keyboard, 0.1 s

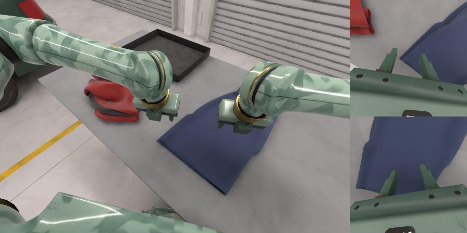R 168 359 221, 5 97 25, 98 -1 -18, 50. L -42 359 259, 4 97 25, 98 1 -20, 50. Base. Head 12 54. Camera 1270, 0 81 58, 100 0 0

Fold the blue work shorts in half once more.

B -8 16 -2.5
